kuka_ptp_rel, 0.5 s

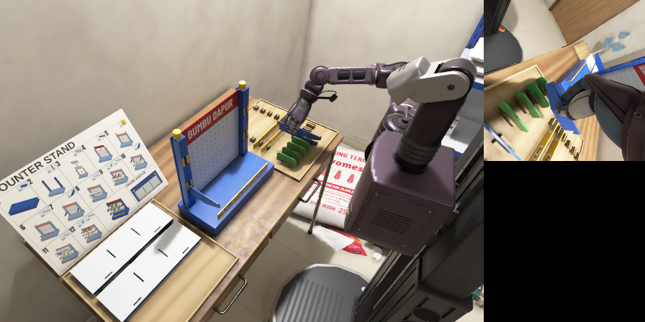R joints 94 95 -101 112 118 -62 -85, 364 -336 130, 26 -5 -96, 4 100 -4, 0, tips 13 33 105, 18 46 106, 3 44 105, -11 41 102, -23 41 92. Torso joints 572. Base. Camera 172 545 873, 29 -64 -72, -91 -41 0

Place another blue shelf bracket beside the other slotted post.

PTP_REL {A1 -1.00, A2 -13.19, A3 3.54, A4 10.02, A5 -11.48, A6 8.80, A7 24.99}
GRIP(0.5)
